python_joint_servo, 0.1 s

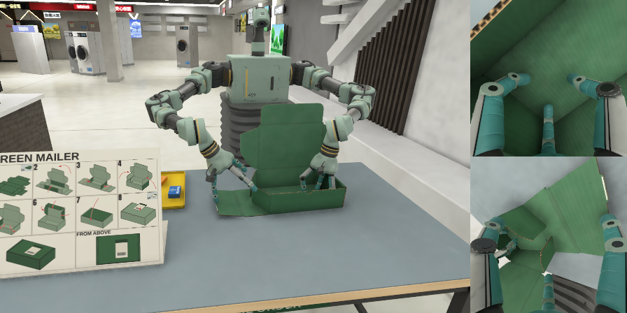R joints 71 44 -74 75 -97 85 -30, 569 -200 76, 1 58 -82, -87 -40 -29, 142, tips 0 -82 146, 79 45 142, -71 41 147. L joints 82 23 -98 74 -110 83 -71, 566 85 22, -3 -18 -98, -13 -97 19, 68, tips 0 42 146, 36 -21 146, -36 -22 147. Torso joints 325. Base. Camera 1437 -387 553, -90 18 -39, 19 98 2
right.servo_j([1.237, 0.760, -1.298, 1.316, -1.696, 1.484, -0.520])
right.gripper.move(0.142)
right.move_thumb(0.000, -0.082, 0.146)
right.move_index(0.079, 0.045, 0.142)
right.move_middle(-0.071, 0.041, 0.147)
left.servo_j([1.429, 0.394, -1.706, 1.299, -1.920, 1.451, -1.235])
left.gripper.move(0.068)
left.move_thumb(0.000, 0.042, 0.146)
left.move_index(0.036, -0.021, 0.146)
left.move_middle(-0.036, -0.022, 0.147)
torso.move(0.325)
base.move(0.000, 0.000, 0.000)

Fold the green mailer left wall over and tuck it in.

right.servo_j([1.333, 0.693, -1.396, 1.389, -1.849, 1.523, -0.337])
right.gripper.move(0.139)
right.move_index(0.052, 0.029, 0.152)
left.servo_j([1.393, 0.399, -1.697, 1.286, -1.918, 1.413, -1.243])
left.gripper.move(0.077)
left.move_index(0.047, -0.029, 0.148)
left.move_middle(-0.036, -0.021, 0.149)
